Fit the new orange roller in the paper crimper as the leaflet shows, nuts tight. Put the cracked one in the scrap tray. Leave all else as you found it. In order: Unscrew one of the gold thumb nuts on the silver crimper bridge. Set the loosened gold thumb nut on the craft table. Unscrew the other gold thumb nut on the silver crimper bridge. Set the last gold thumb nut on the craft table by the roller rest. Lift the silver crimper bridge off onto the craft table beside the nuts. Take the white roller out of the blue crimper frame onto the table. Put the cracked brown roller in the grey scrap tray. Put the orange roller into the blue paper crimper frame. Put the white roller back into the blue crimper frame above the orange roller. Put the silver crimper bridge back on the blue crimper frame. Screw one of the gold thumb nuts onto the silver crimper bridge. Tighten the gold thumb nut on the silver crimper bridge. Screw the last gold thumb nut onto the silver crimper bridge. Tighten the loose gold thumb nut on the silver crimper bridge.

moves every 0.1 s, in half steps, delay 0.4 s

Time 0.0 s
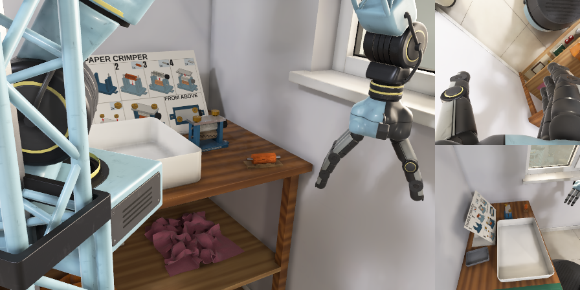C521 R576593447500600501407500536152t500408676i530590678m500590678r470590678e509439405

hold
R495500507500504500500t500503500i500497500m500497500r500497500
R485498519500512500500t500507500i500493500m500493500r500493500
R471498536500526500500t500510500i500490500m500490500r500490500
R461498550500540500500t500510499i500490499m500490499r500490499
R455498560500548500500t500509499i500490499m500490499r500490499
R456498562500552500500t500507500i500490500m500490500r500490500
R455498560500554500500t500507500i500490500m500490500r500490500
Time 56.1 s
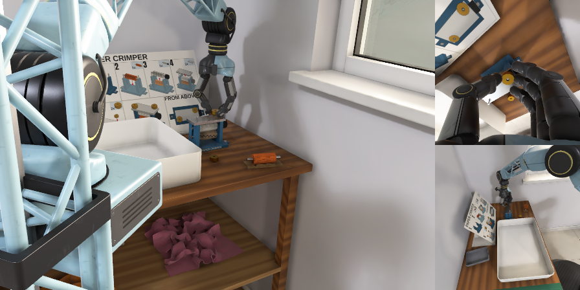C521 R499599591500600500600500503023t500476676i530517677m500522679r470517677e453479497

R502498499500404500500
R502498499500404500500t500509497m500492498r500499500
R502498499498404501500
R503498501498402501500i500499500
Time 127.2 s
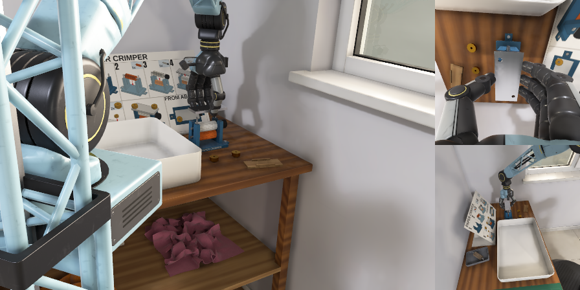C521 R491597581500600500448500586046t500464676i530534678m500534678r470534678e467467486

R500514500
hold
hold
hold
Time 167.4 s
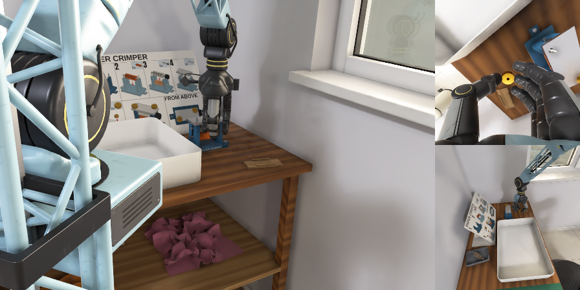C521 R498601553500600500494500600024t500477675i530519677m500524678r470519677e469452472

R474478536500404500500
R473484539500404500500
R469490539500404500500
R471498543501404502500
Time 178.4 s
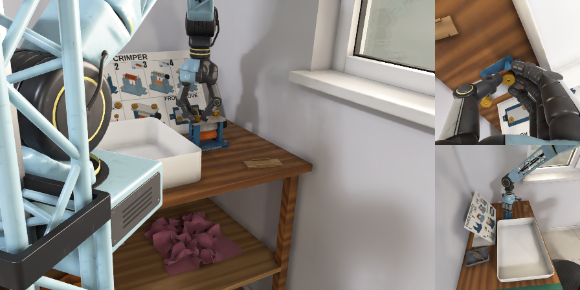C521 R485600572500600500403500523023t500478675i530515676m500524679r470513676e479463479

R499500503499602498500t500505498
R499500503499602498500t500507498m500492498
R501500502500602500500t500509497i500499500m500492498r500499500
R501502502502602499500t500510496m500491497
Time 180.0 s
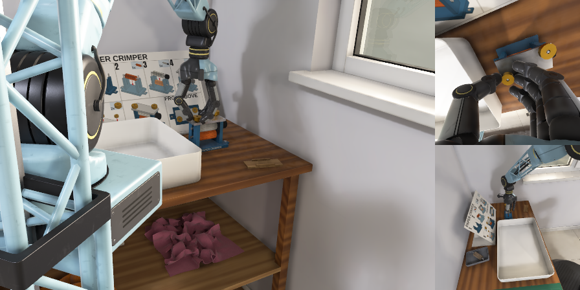C521 R484600573500600500600500498023t500476676i530518677m500523678r470516677e442464488

R502502499499598498500
R504502498499592498500t500504499m500496499
R504502498499580498500t500499500m500499500
R502502499500556500500i500501500m500501500r500501500
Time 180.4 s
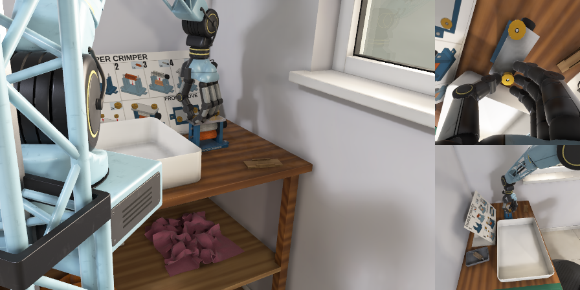C521 R485600573500600500574500433023t500477676i530519677m500523678r470516677e432467491

R502504499500530500500t500499500
R502502499500496500500t500499500i500502500m500501500r500502500
R502502499500460500500t500498500i500502500r500502500
R501502497500430500500t500494500i500505500m500505499r500506500
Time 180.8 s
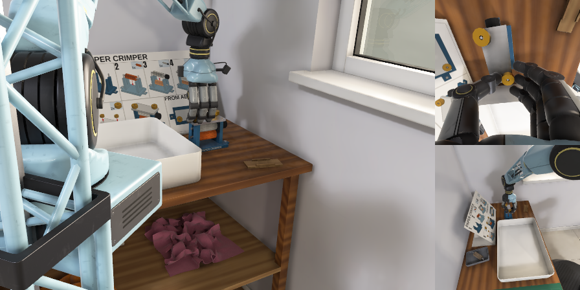C521 R485600573500600500527500404026t500476676i530519677m500524679r470516677e426471493

R499502498500414500500t500492500i500507500r500509500
R499502498500406500500t500492500i500506501m500503500r500509501
R498500501500402500500t500493500i500504501
R500500500500400500500t500495501
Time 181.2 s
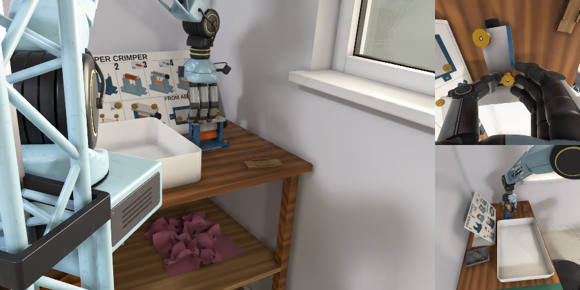C521 R485600573500600500548500412029t500474675i530521677m500526678r470519677e429469492

R500500500500400500500t500498501i500502501m500499500
R500500500500400500500t500501500i500499500m500498499
R499500498499400503500t500508498i500497499m500496498r500497499
R498500501499400503500t500513497i500494499m500493498r500494499
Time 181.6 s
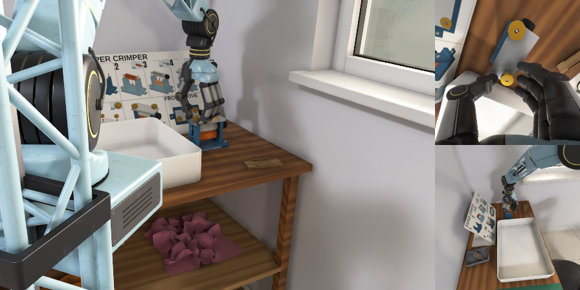C521 R485600573500600500593500464040t500467675i530527678m500529678r470527678e437465489

R501500502501400502500t500512497i500495499m500494499e537492492
R500498500501400502500t500497501i500504501m500503501r500503501
R500498500500402500500t500494502
R503500501500402500500t500493502i500505501
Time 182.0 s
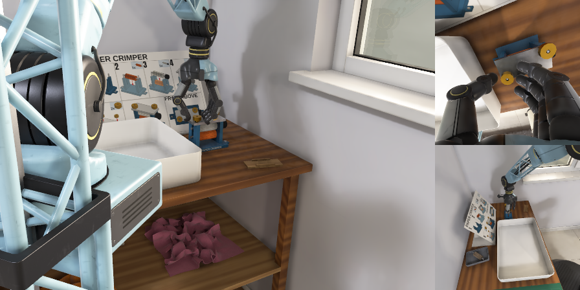C521 R485600572500600500593500536031t500472674i530525677m500526677r470525677e446463487

R500500500500400500500t500497501
R499500498499400503500
R499500498499400503500
R502500499500400500500
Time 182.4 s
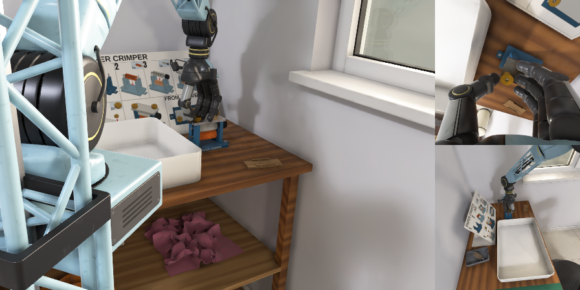C521 R485600573500600500546500589035t500470675i530528678m500528678r470527678e454461485

R500498500500402500500r500501500
R498498501500402500500
R500500500501400502500
R500500500498400501500
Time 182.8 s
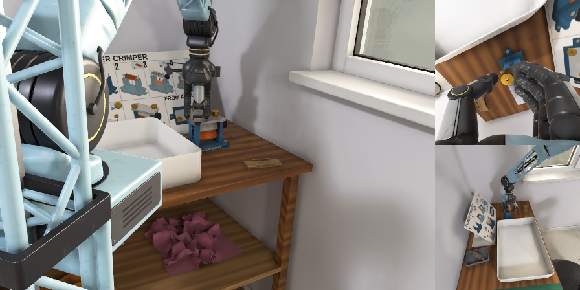C521 R484600572500600500474500597036t500469676i530528678m500528678r470528678e464461483

R502500499498402501500
R500500500500402500500
R500500500501400502500
R500498500501400502500
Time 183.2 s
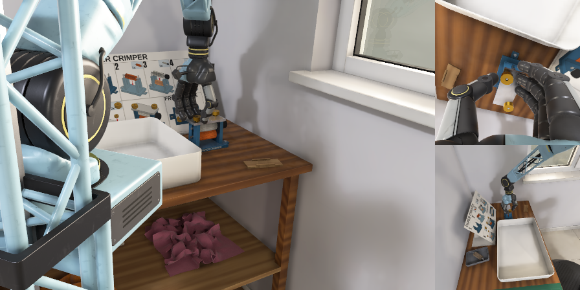C521 R484600572500600500416500555036t500469676i530528678m500528678r470529678e473462480

R500500500500400500500
R499500498500402500500t500502500i500498500m500499500r500498500
R500500500500412500500t500505500i500495500m500496500r500495500
R501500502500428500500
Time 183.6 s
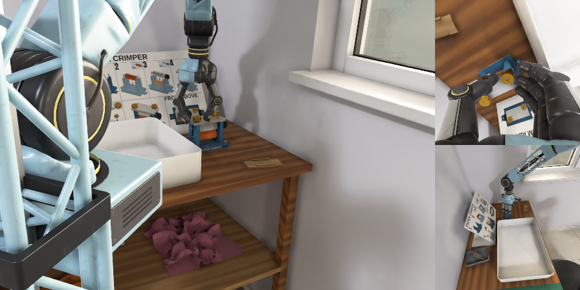C521 R484600573500600500401500485036t500469676i530528678m500528678r470529678e482464478

R500500500500458500500t500505500i500495500m500496500r500495500
Rt500505500i500495500m500496500r500495500
Rm500496500
Rt500504499i500498500m500499500r500499500
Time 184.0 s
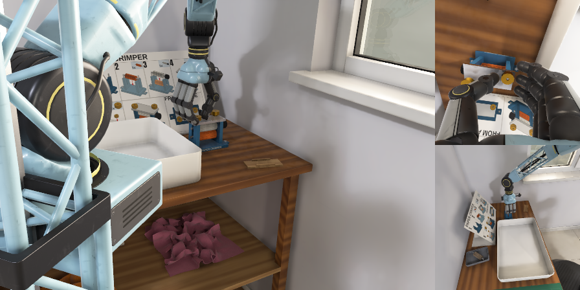C521 R484600572500600500430500429030t500472676i530525678m500526678r470525678e490466476

R500500500500506500500t500513495i500495498m500494498r500495498
R500500500500528500500t500521491i500491496m500489496r500491496
R500500500500556500500t500517493i500493497m500490497r500493497
R498498496500582500500i500495499m500488497r500495499
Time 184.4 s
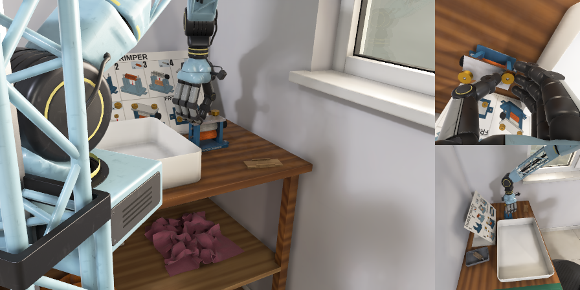C521 R484600572500600500435500424025t500475676i530520678m500524678r470521678e490467476

R496498497500596500500t500512496i500499501m500488497r500499501
R496498497500600500500i500501501r500500501
R496500497500602500500t500510497m500489497r500502501
R496500497500602500500t500508497i500502501m500492498
